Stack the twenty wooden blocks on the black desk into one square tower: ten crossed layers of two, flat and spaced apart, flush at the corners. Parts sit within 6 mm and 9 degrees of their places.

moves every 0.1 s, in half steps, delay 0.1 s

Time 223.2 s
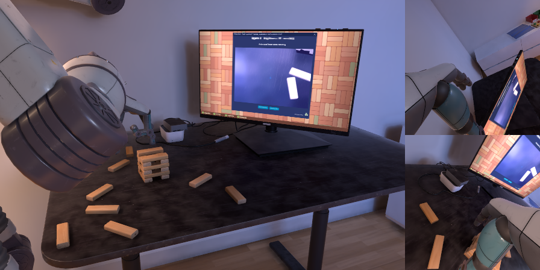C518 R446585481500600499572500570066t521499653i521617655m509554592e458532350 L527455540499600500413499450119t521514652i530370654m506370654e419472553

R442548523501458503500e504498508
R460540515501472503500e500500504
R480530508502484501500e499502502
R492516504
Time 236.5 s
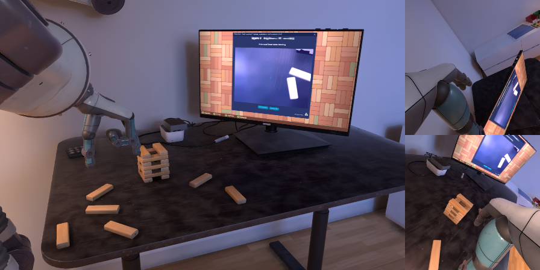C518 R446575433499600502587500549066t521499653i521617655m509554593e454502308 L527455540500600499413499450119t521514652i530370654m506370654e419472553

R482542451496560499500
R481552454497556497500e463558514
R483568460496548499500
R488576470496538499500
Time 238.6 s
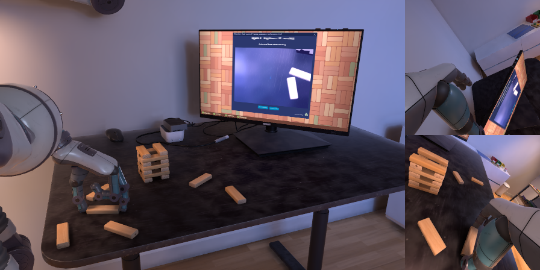C518 R440600421500600500600500500047t521513653i522607655m509554593e441518311 L527455540499600499413499450119t521514652i530370654m506370654e419472553

R500498500t500501500i500499500
Rt500504500i500496500m500500498
Rt500508500i500492500m500499496
R500498500i501491500
R500486500t501510500i501490500m500500496
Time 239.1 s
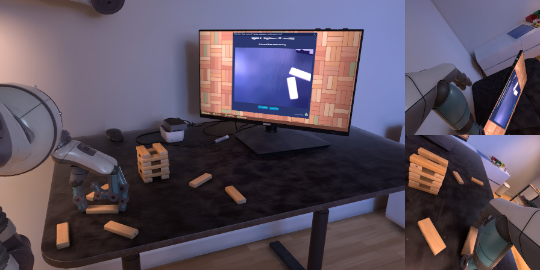C518 R440600421500600500600500500045t521515653i521606655m509553590e441518311 L527455540499600500413499450119t521514652i530370654m506370654e419472553

R501474503500498500500m500500496
R511458517500494500500m500500496
R523448536500490500500m500500496
R539440561500484500500
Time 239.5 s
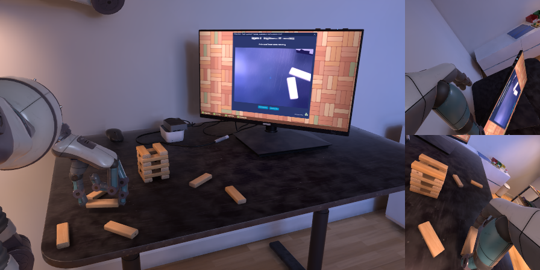C518 R442593423500600500600500503044t522515654i522606655m509553585e444517312 L527455540499600500413499450119t521514652i530370654m506370654e419472553

R551440583499478502500t500510499m500500496e549506552
R556444595499476502500e556508561
R558448596500476500500e553506564
R557456594500476500500t500509499m500501498e547504562
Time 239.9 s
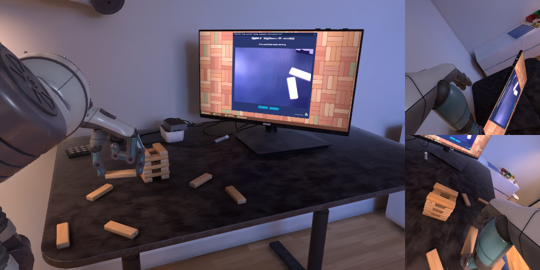C518 R452581441499600500598501518044t522515653i522606655m509553581e454519324 L527455540499600500413499450119t521514652i530370654m506370654e419472553

R553464588500476500500e544500559
R546476577502478501500e537500550
R539488563502482501500m500502499e530500541
R528508545503488499500e516502527
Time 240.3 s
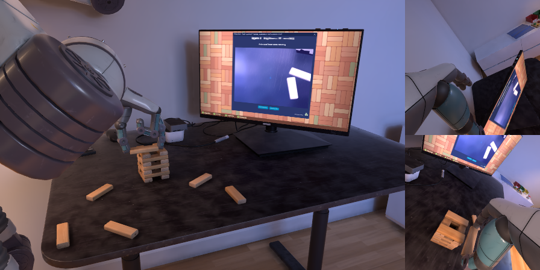C518 R463574458499600499594501534045t521515653i522606655m509554579e463519336 L527455540499600500413499450119t521514652i530370654m506370654e419472553

R518522526503494499500
R507526509
R499520502
R498510499
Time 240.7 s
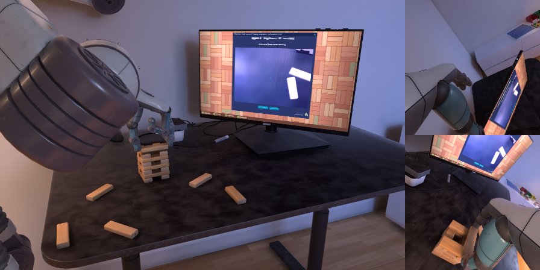C518 R466578464500600499592501538046t521515653i522606655m509556578e463521338 L527455540499600500413499450119t521514652i530370654m506370654e419472553

R500504500
hold
hold
Rt501507500i501493500
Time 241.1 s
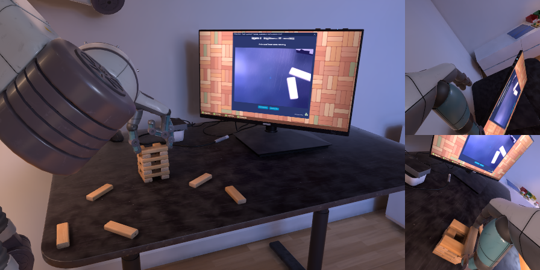C518 R466579464500600500592500538046t521515653i521606655m509556578e463521338 L527455540499600500413499450119t521514652i530370654m506370654e419472553

R500502500t500502500i500498500
Rt500499500i500501500
hold
Rt500499500i500501500
Rt500499500i500501500
R501496498500498500500t500497500i500503500
